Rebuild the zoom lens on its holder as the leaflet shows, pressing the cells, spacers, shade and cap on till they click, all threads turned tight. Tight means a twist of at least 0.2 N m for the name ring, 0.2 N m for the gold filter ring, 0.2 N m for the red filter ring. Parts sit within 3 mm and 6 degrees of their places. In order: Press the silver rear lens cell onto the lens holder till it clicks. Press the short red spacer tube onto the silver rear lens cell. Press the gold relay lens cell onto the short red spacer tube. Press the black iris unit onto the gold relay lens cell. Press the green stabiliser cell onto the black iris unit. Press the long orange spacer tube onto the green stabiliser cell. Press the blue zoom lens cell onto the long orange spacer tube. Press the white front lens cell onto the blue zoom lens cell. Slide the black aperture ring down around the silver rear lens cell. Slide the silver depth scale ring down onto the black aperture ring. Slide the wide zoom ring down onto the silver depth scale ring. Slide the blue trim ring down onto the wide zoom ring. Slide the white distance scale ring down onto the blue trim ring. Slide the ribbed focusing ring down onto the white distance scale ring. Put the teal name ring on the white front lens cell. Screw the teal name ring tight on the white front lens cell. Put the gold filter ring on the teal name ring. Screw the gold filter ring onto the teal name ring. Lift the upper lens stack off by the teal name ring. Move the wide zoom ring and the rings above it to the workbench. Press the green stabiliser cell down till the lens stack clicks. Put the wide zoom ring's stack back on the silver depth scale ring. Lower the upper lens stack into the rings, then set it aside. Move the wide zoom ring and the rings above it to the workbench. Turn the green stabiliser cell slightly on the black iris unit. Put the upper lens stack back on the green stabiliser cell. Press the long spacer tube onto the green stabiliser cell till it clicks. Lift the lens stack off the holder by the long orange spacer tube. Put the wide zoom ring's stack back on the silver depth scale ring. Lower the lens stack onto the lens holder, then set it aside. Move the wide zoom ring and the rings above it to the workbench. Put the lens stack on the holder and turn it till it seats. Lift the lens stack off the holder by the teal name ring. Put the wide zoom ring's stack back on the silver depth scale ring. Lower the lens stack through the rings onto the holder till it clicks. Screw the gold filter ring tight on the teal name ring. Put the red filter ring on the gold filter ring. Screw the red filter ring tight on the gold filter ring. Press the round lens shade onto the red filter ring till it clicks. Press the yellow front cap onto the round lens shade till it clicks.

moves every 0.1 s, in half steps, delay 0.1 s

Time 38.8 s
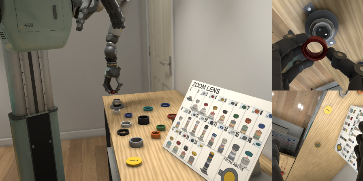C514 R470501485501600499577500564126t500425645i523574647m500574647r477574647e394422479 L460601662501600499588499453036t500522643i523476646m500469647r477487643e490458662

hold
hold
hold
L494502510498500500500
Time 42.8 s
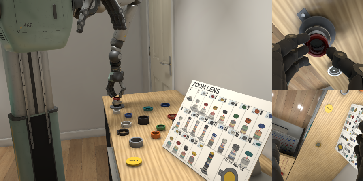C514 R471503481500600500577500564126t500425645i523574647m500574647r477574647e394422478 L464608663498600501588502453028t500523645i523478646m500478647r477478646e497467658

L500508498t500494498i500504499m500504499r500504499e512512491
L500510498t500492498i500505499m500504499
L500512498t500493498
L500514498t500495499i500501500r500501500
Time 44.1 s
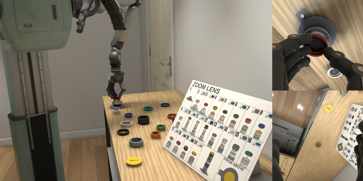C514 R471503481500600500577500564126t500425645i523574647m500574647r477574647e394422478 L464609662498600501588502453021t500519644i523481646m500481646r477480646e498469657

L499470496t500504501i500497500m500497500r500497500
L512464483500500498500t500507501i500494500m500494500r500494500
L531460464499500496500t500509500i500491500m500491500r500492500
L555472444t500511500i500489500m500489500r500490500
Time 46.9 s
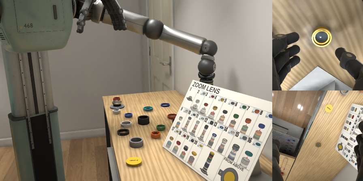C514 R471503480501600500577500564126t500425645i523574647m500574647r477574647e394422478 L573612558498600500588501453060t500540645i523461646m500462646r477462646e518511598

hold
hold
hold
hold
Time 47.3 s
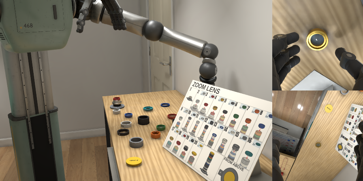C514 R471502481501600500577500564126t500425645i523574647m500574647r477574647e394422478 L574615558499600500588501453060t500540645i523461646m500462646r477462646e517512592

hold
hold
L492496502
hold
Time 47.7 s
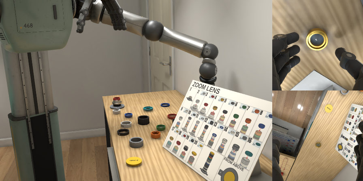C514 R471503480500600500577500564126t500425645i523574647m500574647r477574647e394422478 L574615558500600500588501453060t500540645i523461646m500462646r477462646e517512592

hold
hold
hold
L500504502500500498500
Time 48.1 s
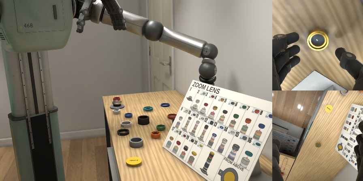C514 R471502481501600500577500564126t500425645i523574647m500574647r477574647e394422478 L574615558500600500588500453060t500540645i523461646m500462646r477462646e517512593

L506514507t500498500i500502500m500502500r500502500
L503520505t500497500i500501500m500501500r500501500
L498522500t500492499i500504500m500504500r500504500
L494520501t500498500i500503500m500503500r500503500
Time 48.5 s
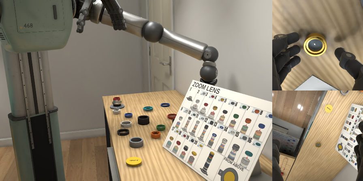C514 R471502481501600500577500564126t500425645i523574647m500574647r477574647e394422478 L576619559500600500588500453058t500538645i523462646m500463646r477462646e516514589

L494514501t500498500i500501500m500501500r500501500
L495508503t500489498i500506499m500506499r500506499
Lt500499500i500501500m500501500r500501500
L492494502t500497500i500502500m500502500r500502500
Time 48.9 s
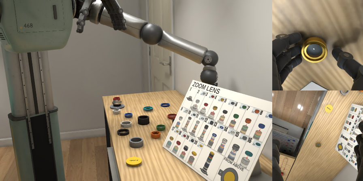C514 R471503481501600500577500564126t500425645i523574647m500574647r477574647e394422478 L576623559500600500588500453047t500532644i523466646m500467646r477467646e514516581

Lt500501501r500501501
Lt500496501i500504501m500505501r500505501
Lt500493500i500508500m500508500r500508500
Lt500491500i500511500m500511500r500510500
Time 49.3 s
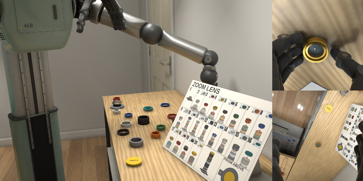C514 R471502481501600500577500564126t500425645i523574647m500574647r477574647e394422478 L576623559500600500588500453044t500530645i523468647m500469647r477469647e514516582

Lt500501500i500510500m500501500r500506500
Lt500501500i500505500r500505500
Lt500499500i500499500m500502499r500501500
Lt500487497i500503499m500508498r500505498
Lt500476492i500509497m500514497r500510497
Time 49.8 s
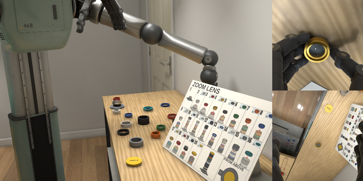C514 R471503480501600500577500564126t500425645i523574647m500574647r477574647e394422478 L576622559500600500588500453042t500529645i523478646m500470647r477477647e514516582

Lt500469487i500514495m500519495r500514495
Lt500472488m500521494
Lm500523494r500513496
Li500510497
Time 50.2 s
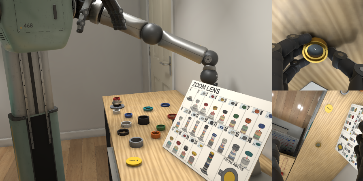C514 R471503481500600500577500564126t500425645i523574647m500574647r477574647e394422478 L576623559500600500588500453037t500524644i523481645m500469647r477481645e514516582

hold
Lt500474489r500512496
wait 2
L486484503
L487468505e506502560
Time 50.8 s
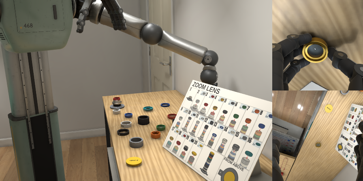C514 R471503481501600500577500564126t500425645i523574647m500574647r477574647e394422478 L576623559500600500588500453037t500524644i523481645m500469647r477481646e514516582

L491458513e503502549
L488460511e504494534
L479464525
L463466552t500475490i500509498
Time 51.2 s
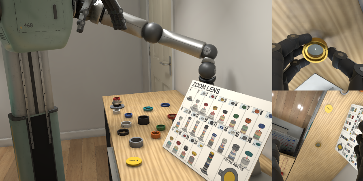C514 R471502481501600500577500564126t500425645i523574647m500574647r477574647e394422478 L574614561501600500588500453037t500524644i523482645m500469647r477481646e516515595

L452468573
L441470590
L435474600499500502500
L430480603
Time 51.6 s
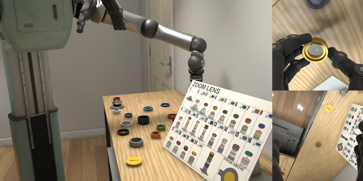C514 R471502481500600500577500564126t500425645i523574647m500574647r477574647e394422478 L564608578501600500588499453037t500524644i523482646m500469647r477481646e514511621

L426484602t500476490m500522494r500511496
L421486599
L418488596t500476491
L414488596
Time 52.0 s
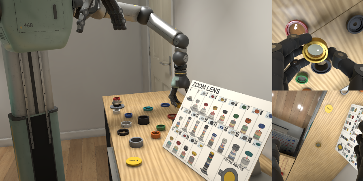C514 R471502481500600500577500564126t500425645i523574647m500574647r477574647e394422478 L551605597501600500588499453037t500524644i523482646m500469647r477481646e508494644

L413486593
L410486589
L409488585e480422509
L402488581
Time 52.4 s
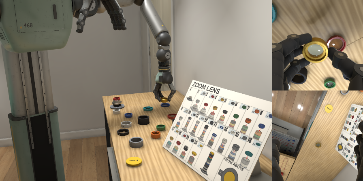C514 R471503481500600500577500564126t500425645i523574647m500574647r477574647e394422478 L530603619501600500588499452037t500524644i523482646m500470647r477481646e504468650

L400488571
L393488571
L394488566t500477491i500508497m500521494
L392488563
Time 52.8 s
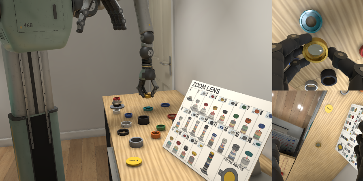C514 R471503481500600500577500564126t500425645i523574647m500574647r477574647e394422478 L508601635501600500588499452037t500524644i523482646m500470647r477481646e500455651

L393488558
L387488553
L386488550500498500500
L387490545
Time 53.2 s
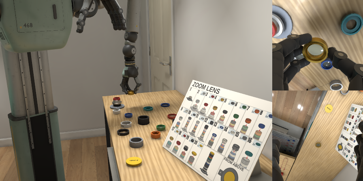C514 R471503481500600500577500564126t500425645i523574647m500574647r477574647e394422478 L484599648501600500588500453037t500524644i523482646m500470647r477481645e498451650

L395490543
L414492535
L434494526
L461496516
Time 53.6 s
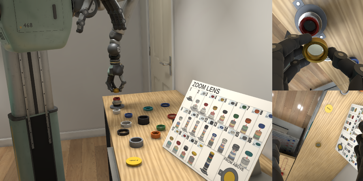C514 R471502481501600500577500564126t500425645i523574647m500574647r477574647e394422478 L463597656500600500588500453037t500524644i523482646m500470647r477481645e499458652

hold
hold
hold
hold
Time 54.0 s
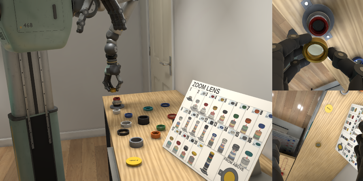C514 R471503481500600500577500564126t500425645i523574647m500574647r477574647e394422478 L460597658500600500588500453037t500524644i523482646m500470647r477481645e500461653

L496498501
L499502504500500502500
L507510513502502508500
L513516520504502507500
L514524523503500503500
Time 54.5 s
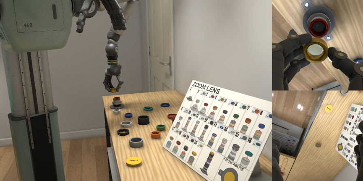C514 R471502481501600500577500564126t500425645i523574647m500574647r477574647e394422478 L461598659498600501588502453037t500524644i523482646m500470647r477481645e500460653

L510530518
L505532511
L499528504
L498520500
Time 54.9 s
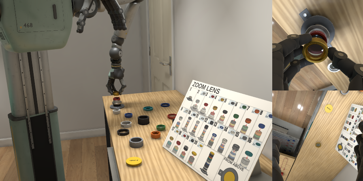C514 R471503481500600500577500564126t500425645i523574647m500574647r477574647e394422478 L464605663496600502588504453037t500524644i523482646m500470647r477481645e500465654

L498514499
L498512500
L496512501
L498512500
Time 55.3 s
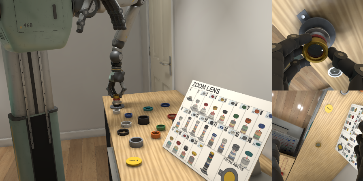C514 R471503481501600500577500564126t500425645i523574647m500574647r477574647e394422478 L464609663496600502588504453037t500524644i523482646m500470647r477481645e501469654

L498514500
L500516498
L500518498t500475490i500509497m500519496
L500520498
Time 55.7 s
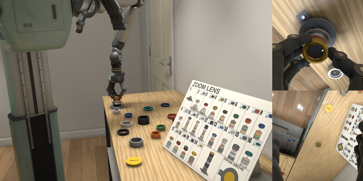C514 R471503480501600500577500564126t500425645i523574647m500574647r477574647e394422478 L464610663496600502588504453037t500524644i523482645m500469647r477481645e501470654

Lt500474489i500510497m500520495
L500518498
L500518498
Lt500474489m500521495r500512497
hold
L498514499t500485495i500506498m500512498r500507498
L496502499t500499500i500501500m500501500r500501500
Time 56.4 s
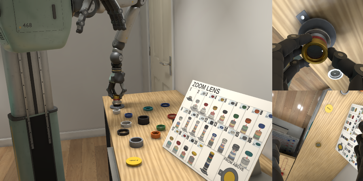C514 R471503480501600500577500564126t500425645i523574647m500574647r477574647e394422478 L464610663496600503588505453037t500523643i523482645m500469647r477481645e501470654

L496496501t500501500i500499500m500499500r500499500
hold
Lt500500499i500499500r500499500
Lt500501500i500499500m500499500r500499500
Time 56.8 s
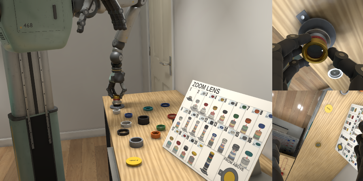C514 R471502481500600500577500564126t500425645i523574647m500574647r477574647e394422478 L464610663496600502588504453041t500525644i523481645m500467647r477479645e501470654

Lt500504500i500495500m500496500r500496500
Lt500506501i500489501m500495500r500491501
Lt500506501i500487501m500497500r500490501
Li500491501m500501500r500494501
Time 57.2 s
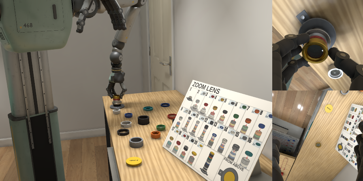C514 R471502480501600500577500564126t500425645i523574647m500574647r477574647e394422478 L464610663496600502588504453045t500527644i523478645m500465647r477477645e501470654

L500484498500500498500t500504501m500499500r500496501
L503454495497500495500t500506500i500495500m500496500r500495500e493454497
L523440484496500493500t500508500i500494500m500494500r500493500e486430495
L555448462497500495500i500494500e487420487
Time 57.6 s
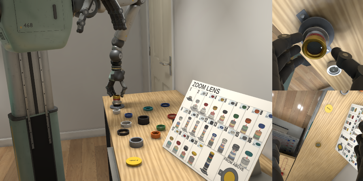C514 R471503481500600500577500564126t500425645i523574647m500574647r477574647e394422478 L465605663498600501588503453053t500533645i523467646m500463647r477468647e500465654

L580466446m500499500r500496500
L592486439m500501500
L594502439m500502500
L598510438m500503500
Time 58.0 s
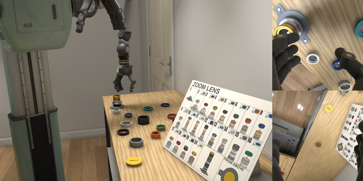C514 R471502480501600500577500564126t500425645i523574647m500574647r477574647e394422478 L478598654500600500588500453063t500539645i523462646m500459647r477462647e498451651

L594512439
L594512439
L592512439
L596512436
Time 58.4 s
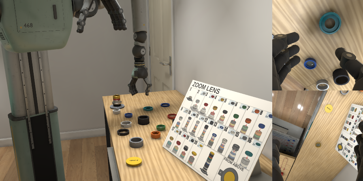C514 R471503481500600500577500564126t500425645i523574647m500574647r477574647e394422478 L503600638500600500588500453061t500540645i523462646m500461647r477462647e499452650

L596512436
L594512439
L594512439
L596512436
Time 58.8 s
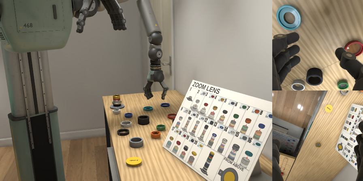C514 R471503480501600500577500564126t500425645i523574647m500574647r477574647e394422478 L524603625500600500588500453061t500540645i523462646m500461647r477462647e502462650

L596512436
L594512439
L596512438
L596512436
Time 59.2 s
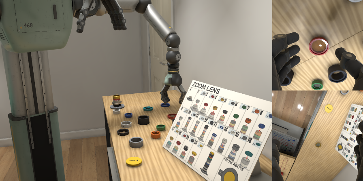C514 R471502481501600500577500564126t500425645i523574647m500574647r477574647e394422478 L546606611500600499588500453061t500540645i523462646m500462647r477462647e506482648

L592512439501502498500e523610425
L587512442
L570514450
L538528470
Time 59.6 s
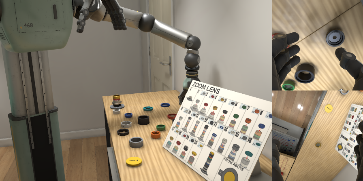C514 R471503481501600500577500564126t500425645i523574647m500574647r477574647e394422478 L567609597500600499588500453061t500540645i523462646m500462647r477462647e511505634

L516530488
L504516499
hold
hold
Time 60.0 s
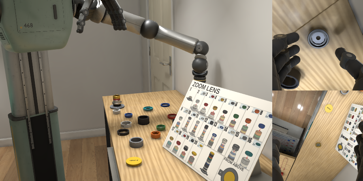C514 R471503480501600500577500564126t500425645i523574647m500574647r477574647e394422478 L573615593500600500588500452061t500540645i523462646m500462647r477462647e513512623

hold
hold
hold
L498498500
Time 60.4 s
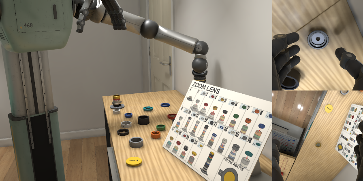C514 R471502481501600500577500564126t500425645i523574647m500574647r477574647e394422478 L573614593500600500588500452061t500540645i523462646m500462647r477462647e513512623

L498498500
hold
hold
L501508506502500501500
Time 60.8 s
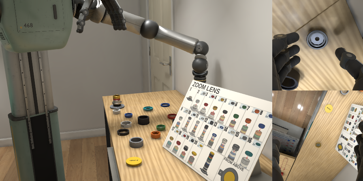C514 R471503481500600500577500564126t500425645i523574647m500574647r477574647e394422478 L574615593500600500588500452061t500540645i523462646m500462647r477462647e513512623

L506520509503500505500t500498500i500502500m500502500r500502500
L503526503t500497500i500501500m500501500r500501500
L498524500t500492499i500504500m500504499r500504499
L496520501t500498500i500503500m500503500r500503500
